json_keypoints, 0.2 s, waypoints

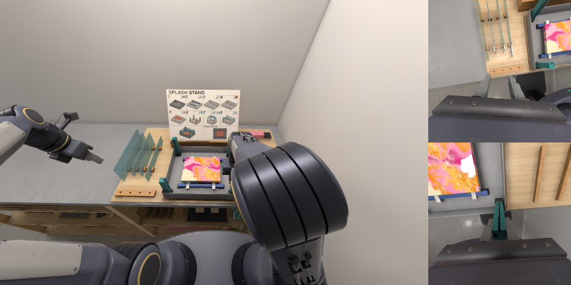R 350 -87 167, -9 0 -100, -1 -100 0, 24. L 367 448 302, 25 -7 -97, -26 -97 0, 40. Base. Head 0 47. Camera 51 2 731, 68 0 -73, 0 -100 0
{"right": {"points": [361.1, -86.7, 286.4, 350.7, -64.9, 166.8, 350.2, -108.6, 166.9]}, "left": {"points": [337.3, 455.7, 417.5, 359.7, 419.1, 301.5, 375.2, 476.7, 301.6]}, "base": [0.0, 0.0, 0.000], "head": [-0.001, 0.820]}

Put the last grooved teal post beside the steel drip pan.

{"right": {"points": [362.4, -86.5, 272.8, 351.0, -76.5, 153.3, 350.5, -96.5, 153.4]}, "left": {"points": [337.5, 455.7, 417.5, 359.9, 419.0, 301.5, 375.3, 476.7, 301.6]}, "base": [-0.1, 0.0, 0.000]}
